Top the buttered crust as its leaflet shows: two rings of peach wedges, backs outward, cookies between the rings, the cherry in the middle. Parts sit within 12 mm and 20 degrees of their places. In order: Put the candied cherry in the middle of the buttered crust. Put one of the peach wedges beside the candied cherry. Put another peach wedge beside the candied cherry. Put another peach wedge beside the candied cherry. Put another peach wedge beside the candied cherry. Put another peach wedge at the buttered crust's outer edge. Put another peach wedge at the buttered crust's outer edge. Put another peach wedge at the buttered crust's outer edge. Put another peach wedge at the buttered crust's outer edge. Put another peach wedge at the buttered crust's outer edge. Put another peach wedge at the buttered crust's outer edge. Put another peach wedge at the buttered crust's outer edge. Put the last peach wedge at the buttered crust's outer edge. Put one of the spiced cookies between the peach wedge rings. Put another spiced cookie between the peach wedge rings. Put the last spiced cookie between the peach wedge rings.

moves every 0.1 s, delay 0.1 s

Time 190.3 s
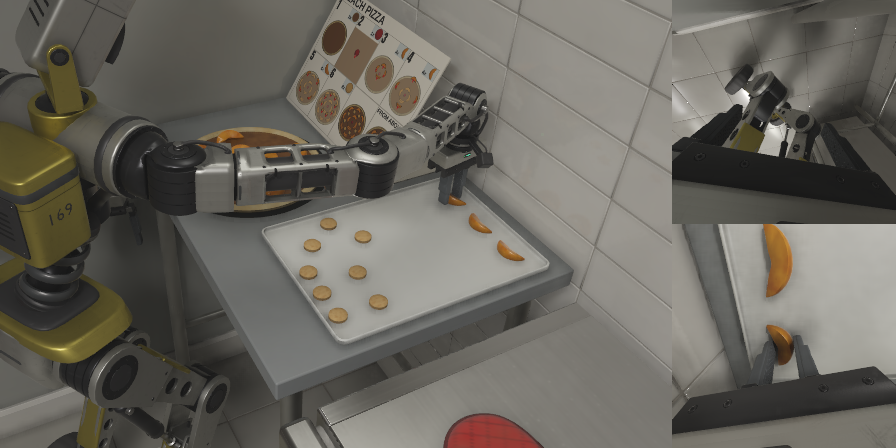C539 R568714544500600500420500440027e520659490 L389763559517597483599484506110e324723525

R499494500
R499485500
R491477499501506500500
R476474498501514500500
R459479497500523500500
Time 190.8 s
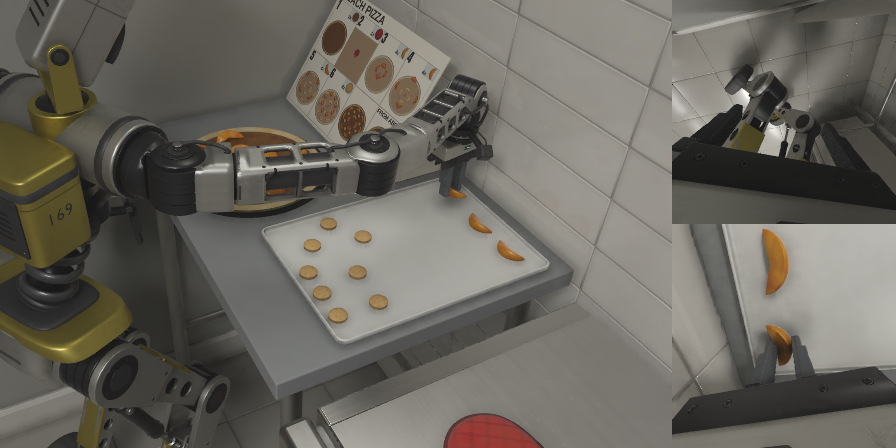C539 R566708544500600500418500443022e520657488 L389763559517597483599484506110e324723525

R447488498501531500500e504497466
R440496501501536501500
R439500504502537502500
R440501509502538502500
R442501513503539502500
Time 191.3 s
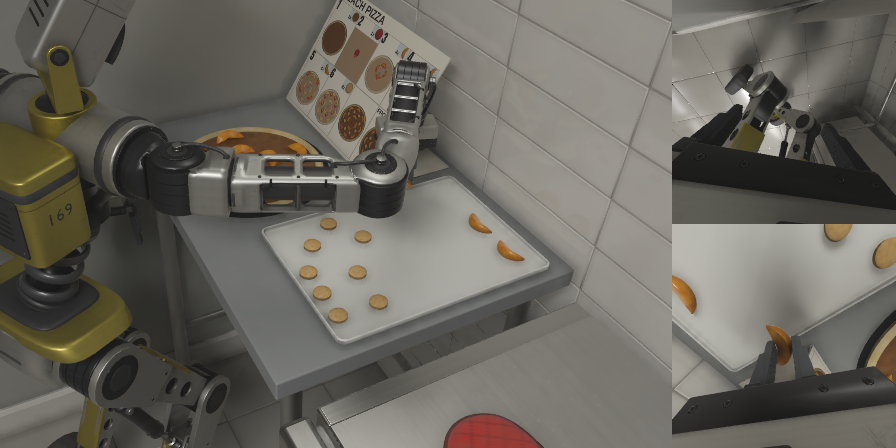C539 R538702544502600503400502496022e522657473 L389763559517597483599484506110e324723525

R444501518503539502500
R446501522503538502500e500498520
R449500527503538502500
R451500530504538503500
R454500534504538503500
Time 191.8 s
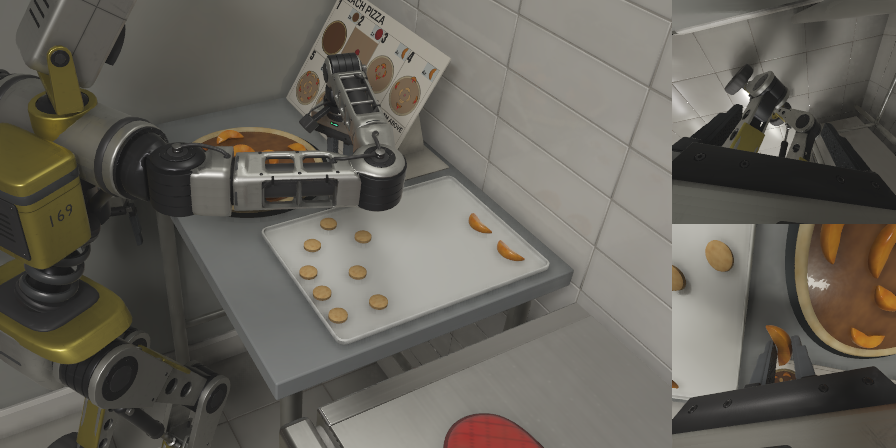C539 R509702554503600507422498563022e522657481 L389763559517597483599484506110e324724525

R457500538504538503500
R459500543504539503500
R462500547503539504500
R465502550503537504500e475498551
R469506550503535504500
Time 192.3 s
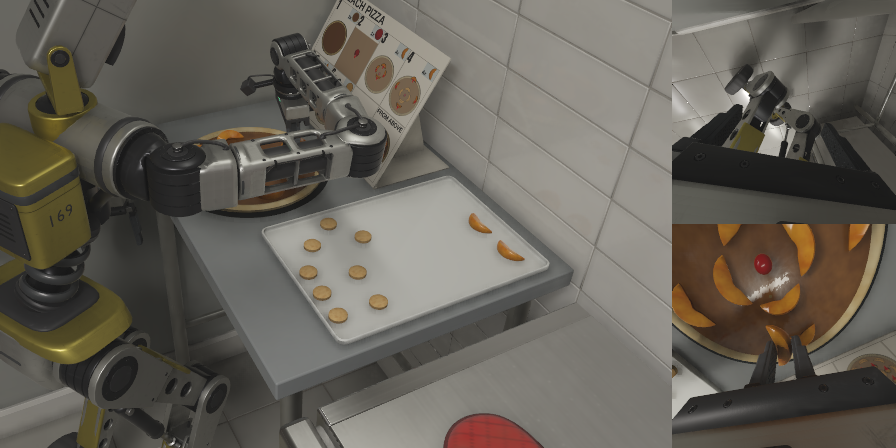C539 R488702573504599510476491597022e514658506 L389763559517597483599484506110e324724525

R475510544503530503500
R484516532502521502500
R492519519501512501500
R498516508
R500510501
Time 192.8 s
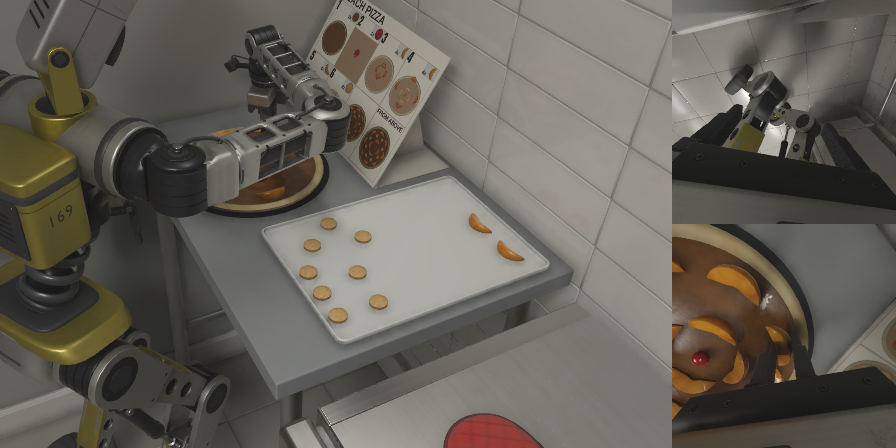C539 R474708596504599511530488595022e502660524 L389763559517597483599484506110e324724525

hold
hold
hold
R501500500500500500510
R501500500500500500508
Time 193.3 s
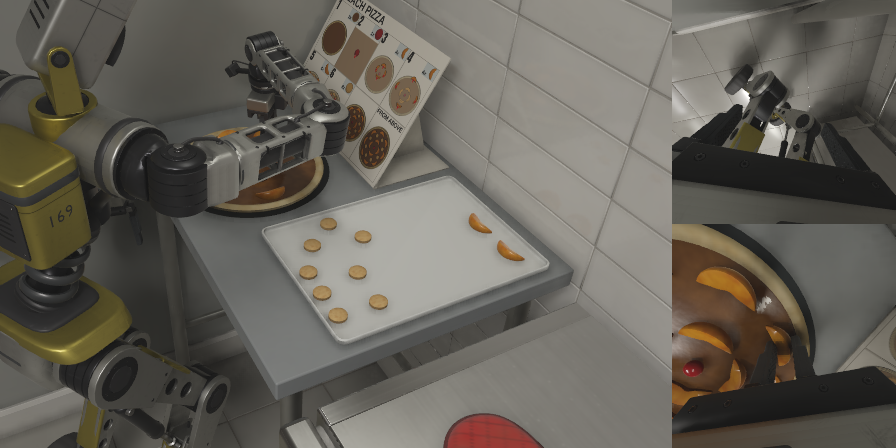C539 R474711596504599512530488594022e501662524 L389763559517597483599484506110e324724525

R500500500
hold
R500496500
R500487500
R504478494500502500500
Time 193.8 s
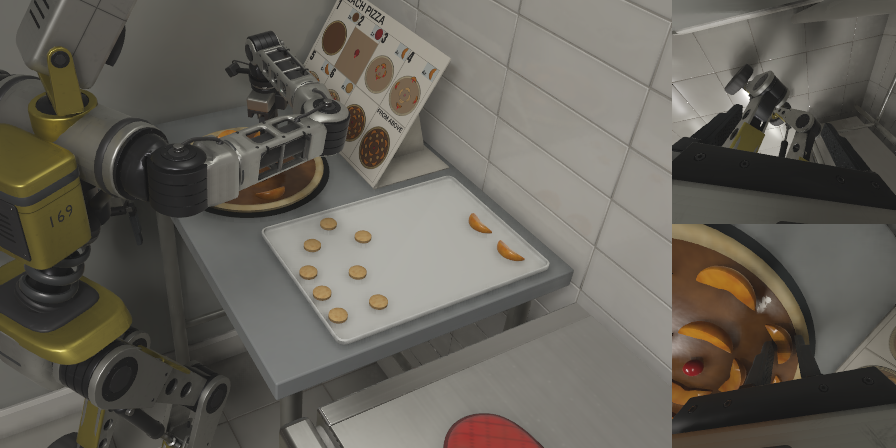C539 R474710596504599512530488594030e502662524 L389763559517597483599484506110e324724525

R513475480500506501500
R525479465500510502500e526490468
R535489454499514502500
R541497449499516502500
R544501449498517502500
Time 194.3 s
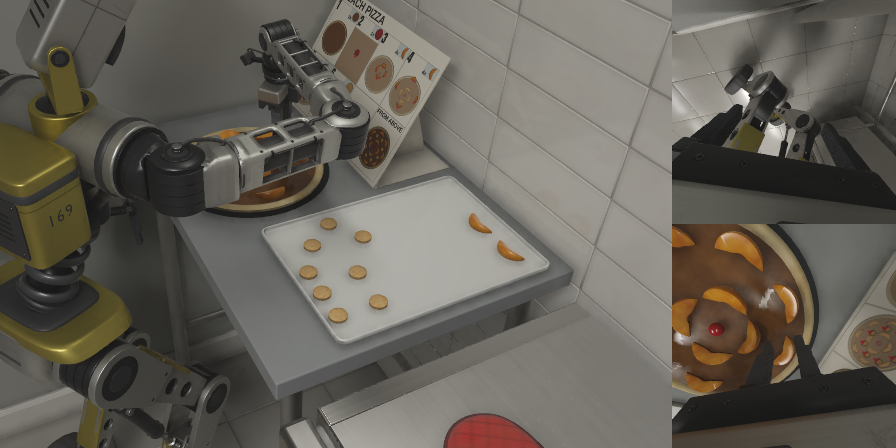C539 R484700583504599511543488589030e511657512 L389763559517597483599484506110e324724525

R546501451498517503500
R548500453498517503500e515500446
R551500454497517502500e510497450
R552500457497517502500e506496454
R554501460497517502500
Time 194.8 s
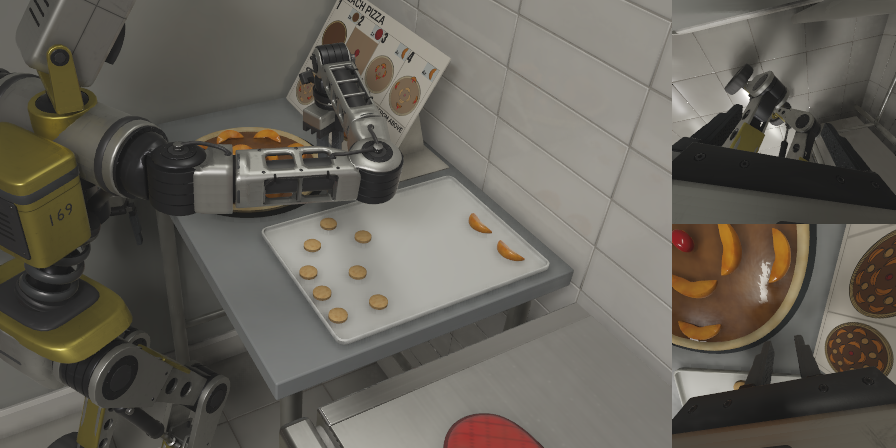C539 R509700557502600508570493571030e521658483 L389763559517597483599484506110e324723525

R555500463497517502500
R557500465497517501500
R559500468497517501500
R560500470498514500500
R561501473498507500500
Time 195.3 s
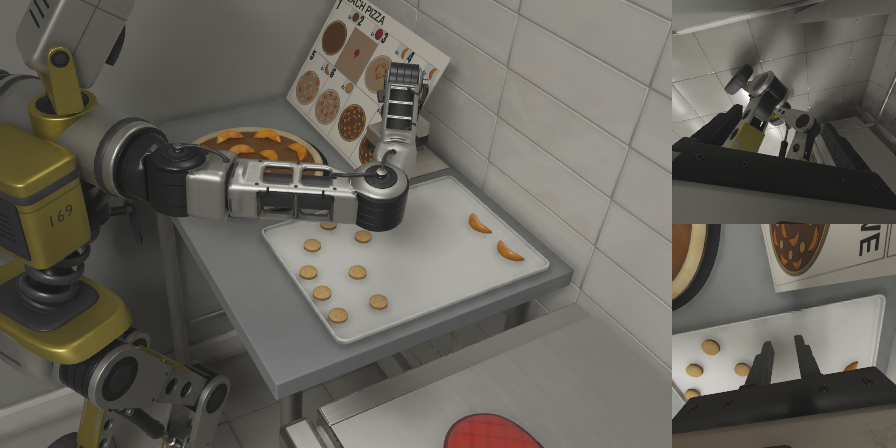C539 R540700537500600502589499546030e522658467 L389763559517597483599484506110e324724525

R561501476e502495510
R560503481e502494518
R552508485
R537514490
R522516495
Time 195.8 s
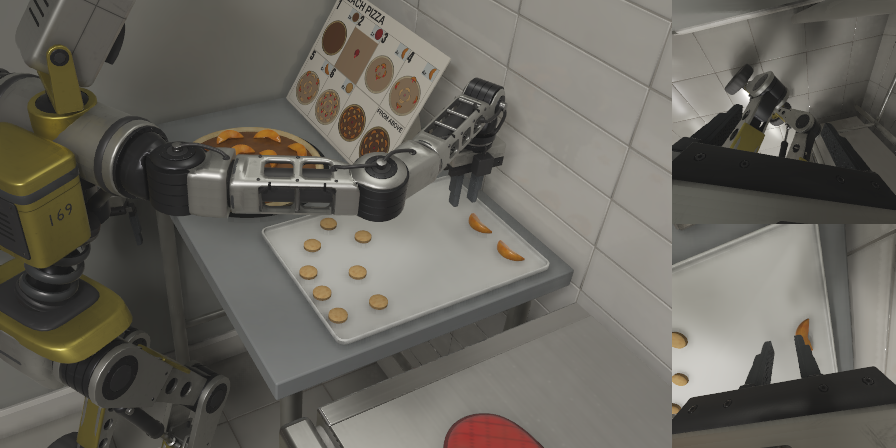C539 R571702524499600501592501540030e522656473 L389763559517597483599484506110e324724525

R509513499
R502508502
hold
hold
hold
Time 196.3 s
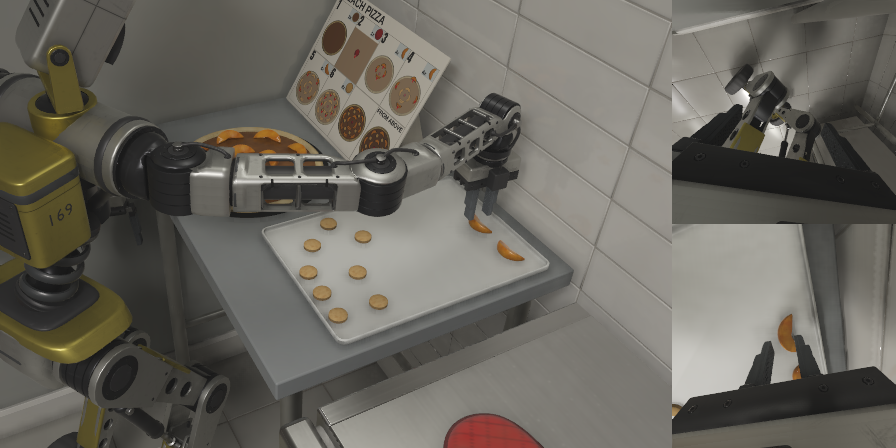C539 R577707523500600501592500540030e522658477 L389763559517597483599484506110e324724525

hold
R501509500499505500511
R501517501499508500500
R501516502500506500500
R500510501
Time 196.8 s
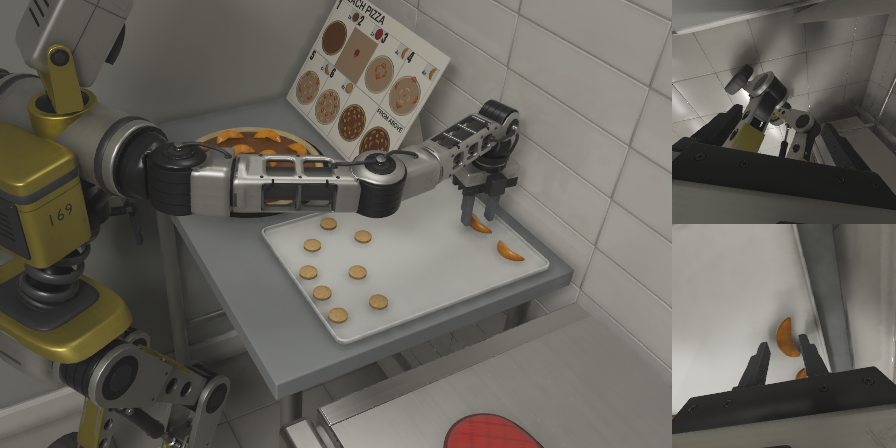C539 R577712523500600500594500533041e522659477 L389763559517597483599484506110e324724525

R500504500
hold
hold
R500500500
R500500500500500500477
hold
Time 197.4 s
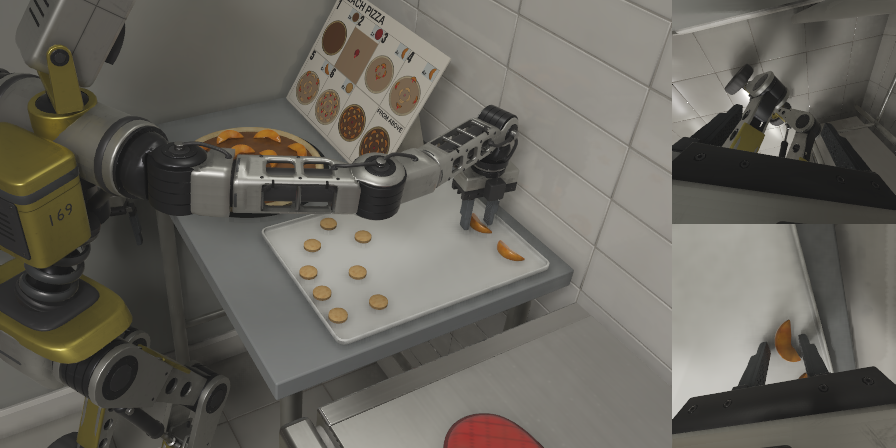C539 R578714523500600500595500533041e522660478 L389763559517597483599484506110e324724525

hold
hold
R500499500
R500491500
R498481501500498500500
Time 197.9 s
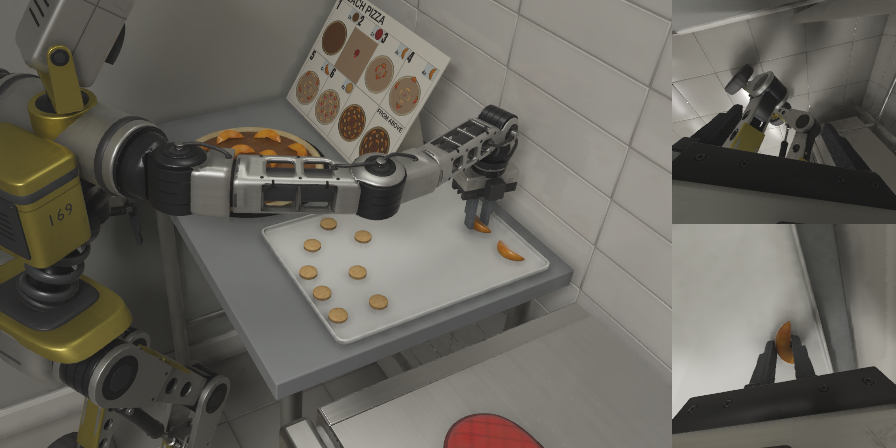C539 R578713523500600500595500532022e522660478 L389763559517597483599484506110e324724525

R487475502500490500500
R473475504500480500500
R462483506499471499500
R456492508499465499500
R453498510498463500500e498499480
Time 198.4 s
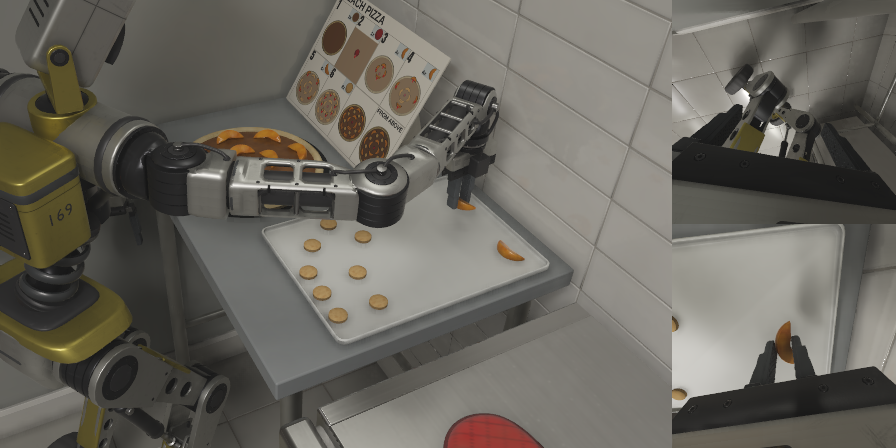C539 R565702526502600500578498562022e522658469 L389763559517597483599484506110e324724525

R453500512498463500500e499497488
R454501514498463499500
R454501514498462499500
R455500516497462499500
R456500517497463499500
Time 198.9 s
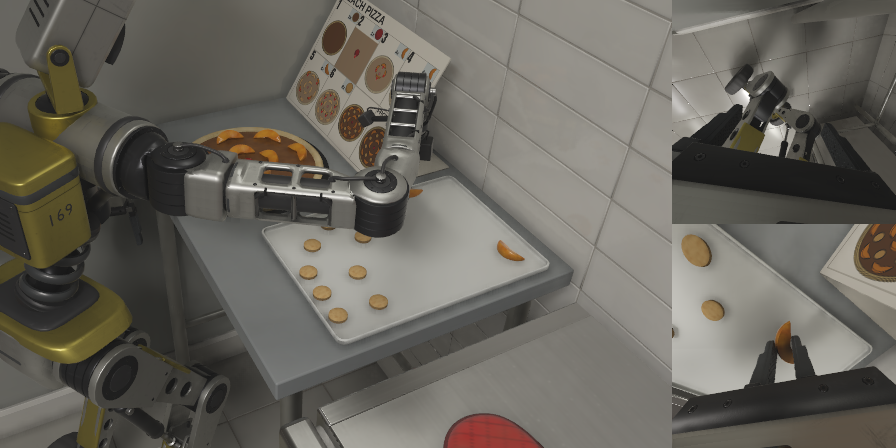C539 R540702532506600498519500598022e521657463 L389763559517597483599484506110e324724525

R456501519496463499500
R457501520496463499500
R458500522496463500500e501499526
R458500522496463500500e500497529
R459500524496464500500e498499534
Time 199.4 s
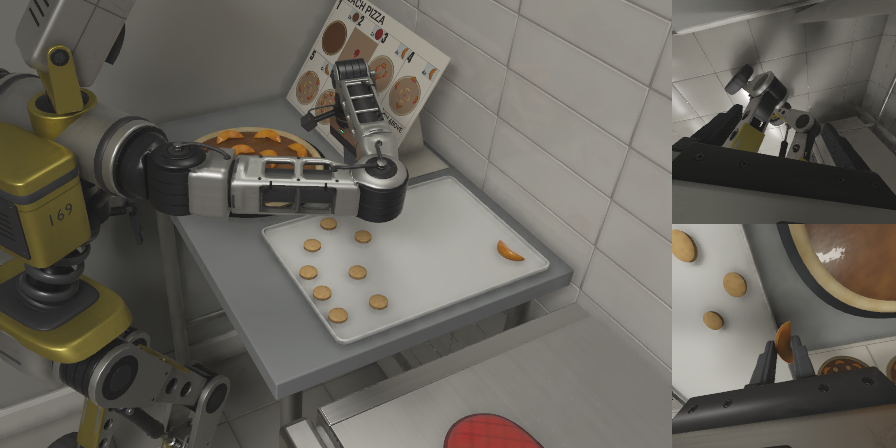C539 R517702543510599497451508587022e522658473 L389763559517597483599484506110e324724525

R460501525496464500500e497499535
R462504525496465500500
R466508524496468501500
R474514519497476501500
R483519512498485501500
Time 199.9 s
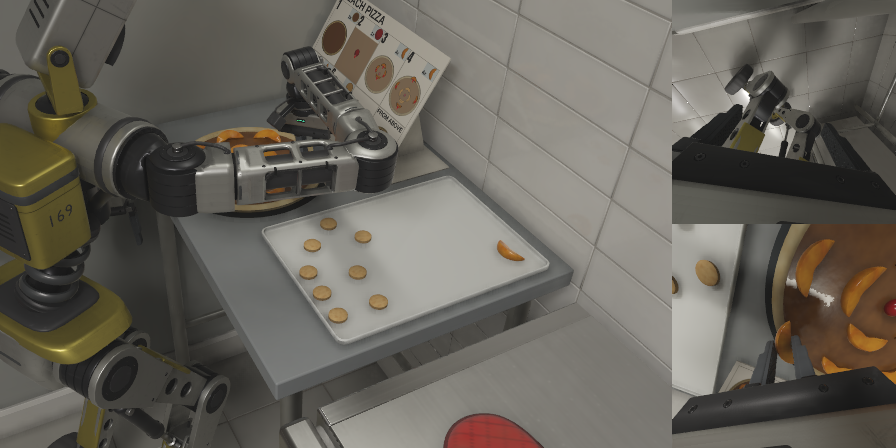C539 R496705556512599496409513540022e520658492 L389763559517597483599484506110e324724525

R492516506500492501500
R498512502
R500506500500500500500
hold
R500500500
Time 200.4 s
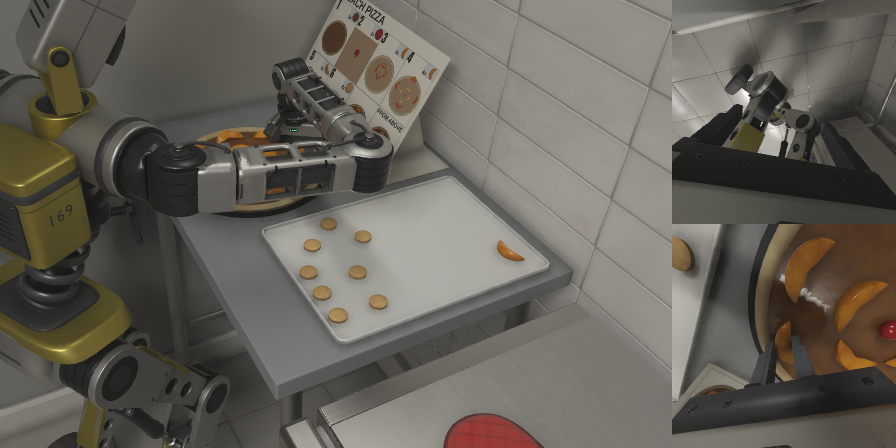C539 R493711559512599496405512530022e518661496 L389763559517597483599484506110e324724525

hold
R500500500500500500510
R500500500500500500508
hold
hold
R500498500
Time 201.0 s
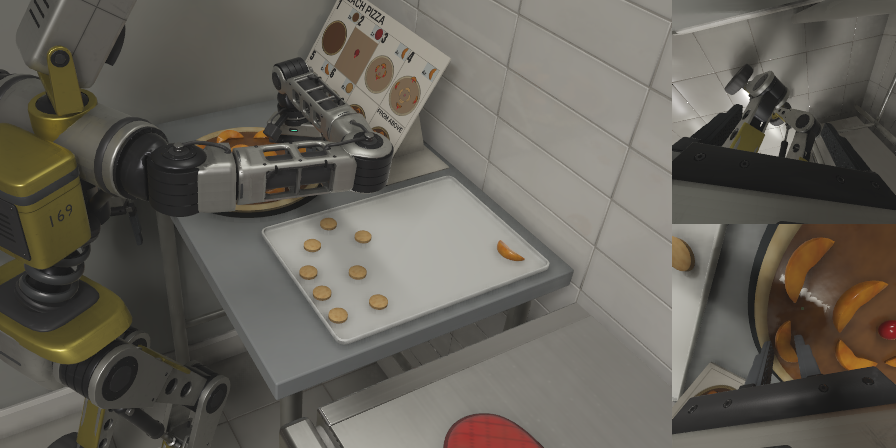C539 R493711559512599496405512530030e518661496 L389763559517597483599484506110e324724525

R500490500
R502481499
R514476492500496500500
R529477483499492501500
R543485474499489502500
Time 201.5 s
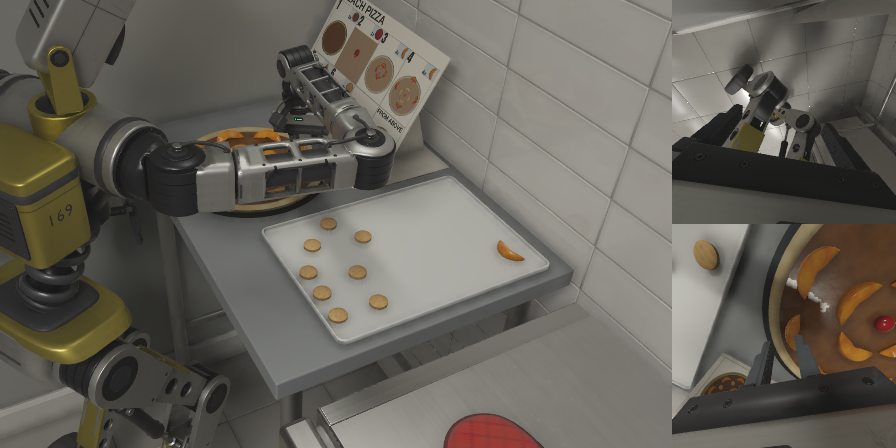C539 R496704557512599496405512528030e519658494 L389763559517597483599484506110e324724525

R551494469499487502500e507496456
R555499467499486502500e505496454
R555500467499485503500
R555500467499485503500
R555500467500485503500
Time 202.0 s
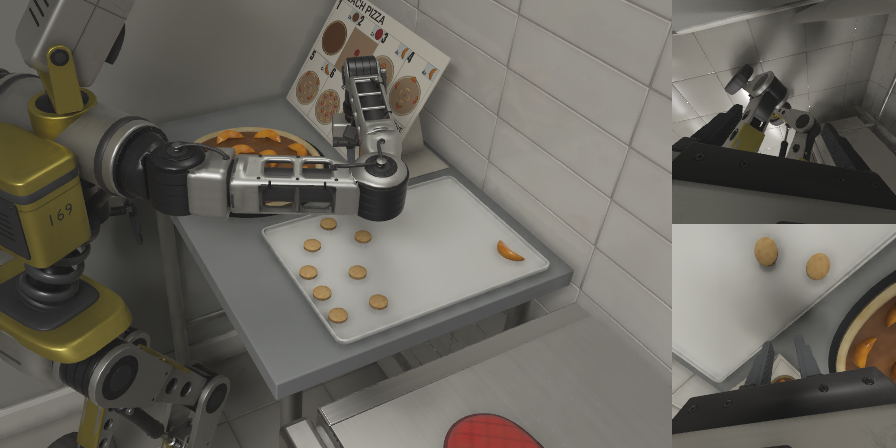C539 R523700541508600497400508504030e522656471 L389763559517597483599484506110e324724525

R555500467500485502500
R555500467500484502500
R556500467500484502500
R556500467500485502500
R555500468500485502500
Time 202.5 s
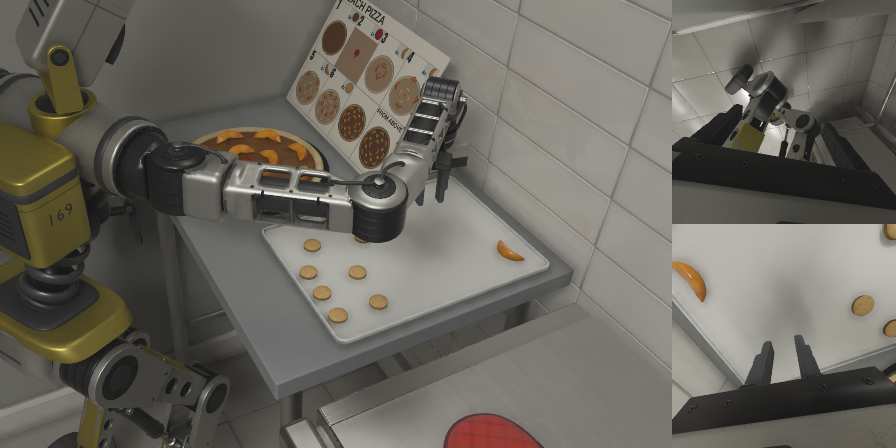C539 R556700521502600499404502473030e521656459 L389763559517597483599484506110e324724525

R554500469500485501500e502495510 Le500500500
R551502471500486501500
R546504474501487500500
R535510480500490499500
R525515487499493499500
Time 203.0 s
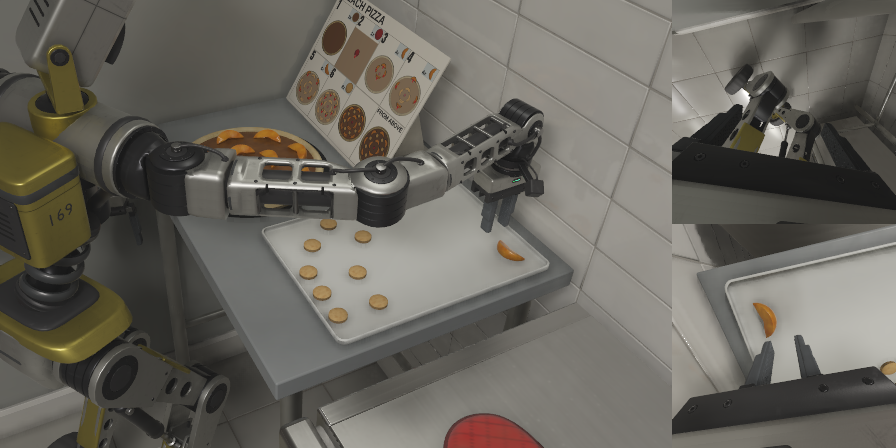C539 R583702505499600501413499450030e522655466 L389763559517597483599484506110e324724525

R513515494499496499500
R505511499
R501506501
hold
hold
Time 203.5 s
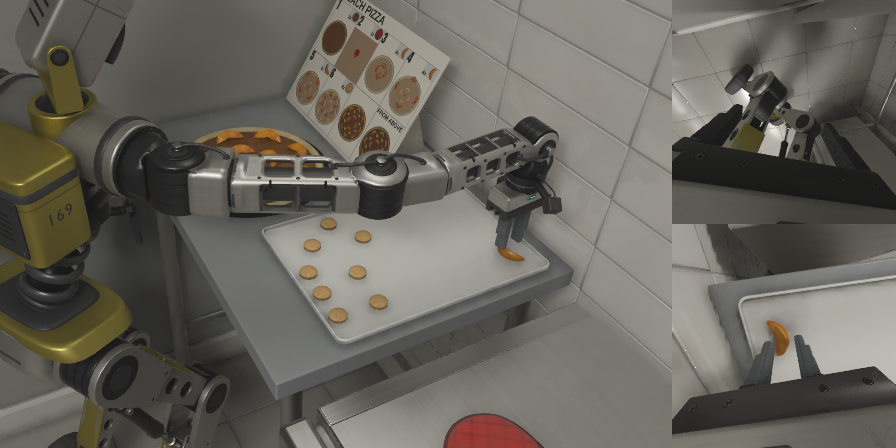C539 R588707502500600500416500446030e522656473 L389763559517597483599484506110e324724525

hold
R502502502500500500511
R503506504
R502511503
R501514501
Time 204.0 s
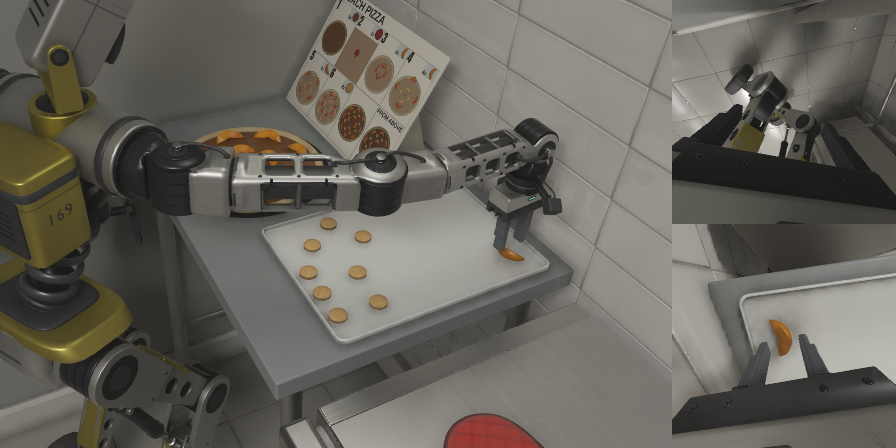C539 R588709503500600500416500446041e522657475 L389763559517597483599484506110e324724525

R500512500
R500508500
hold
R500501500
hold
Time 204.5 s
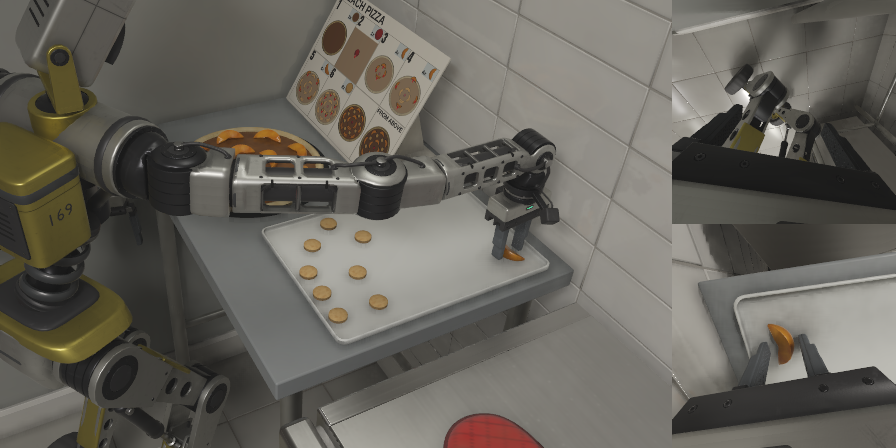C539 R588714503500600500416500446041e522659476 L389763559517597483599484506110e324724525

hold
R500500500500500500477
hold
hold
hold
R500495500
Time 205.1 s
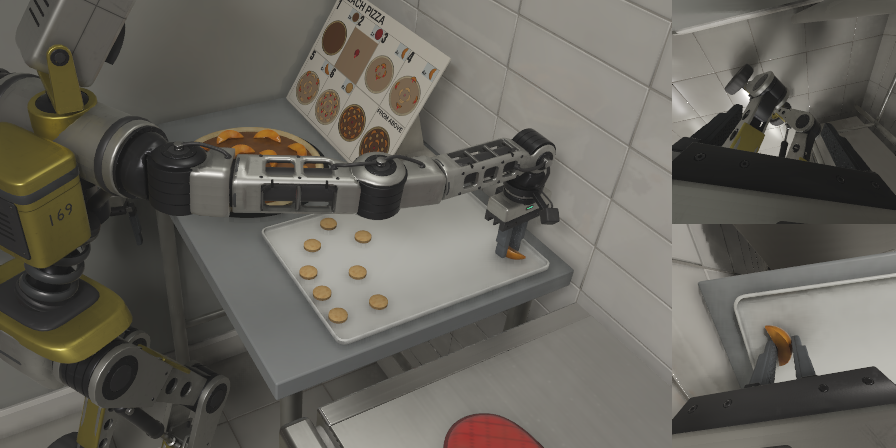C539 R588714503500600500416500446022e522659476 L389763559517597483599484506110e324724525

R500485500
R494478502500499500500
R482477505500497500500
R472479507500496500500
R461486510500495501500e497497463
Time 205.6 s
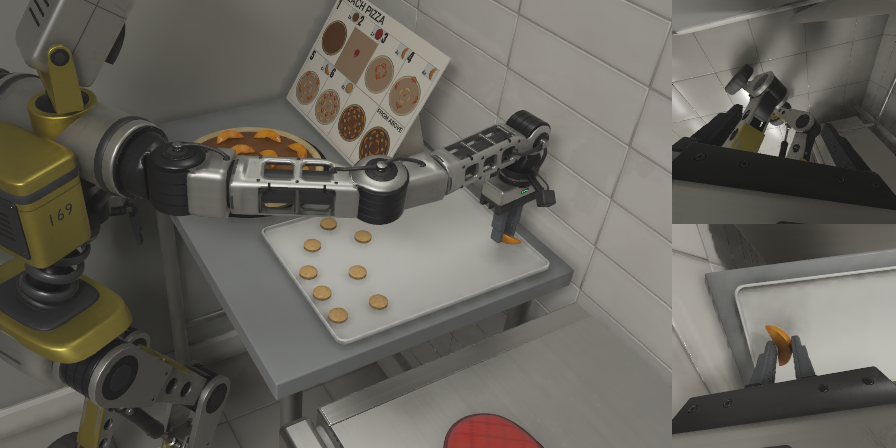C539 R583705505501600499417500444022e522657470 L389763559517597483599484506110e324724525

R451495513499493501500e495499466
R444499515499492501500e494500470
R440500516499491502500e494501477
R437501517498490502500e496500485
R436501517498490502500
